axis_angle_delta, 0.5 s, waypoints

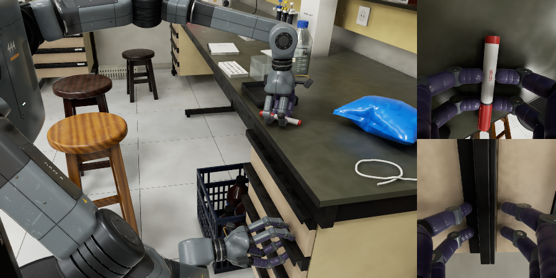R 736 -115 112, 100 0 0, 0 0 100, 44, tips 22 -31 176, 22 32 176, -22 32 176, -22 -31 176. L 796 147 356, 5 -4 -100, -60 -80 0, 14, tips 22 19 152, 22 -14 150, -22 -16 151, -22 16 151. Camera 377 -772 830, 18 86 -48, 98 -20 1

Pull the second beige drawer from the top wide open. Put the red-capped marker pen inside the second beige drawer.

right position: 0.1 0.0 0.0; rotation: 0.09 -0.54 0.84 0.1; gripper: 3.7; thumb: 0.0 0.5 0.0; index: 0.0 -0.5 0.0; middle: 0.0 -0.5 0.0; ring: 0.0 0.4 0.0
left position: 0.0 0.0 0.1; rotation: -0.09 -0.18 0.98 0.5; gripper: 2.0; thumb: 0.0 -0.3 0.5; index: 0.0 -0.1 0.6; middle: 0.0 -0.2 0.6; ring: 0.0 0.0 0.6
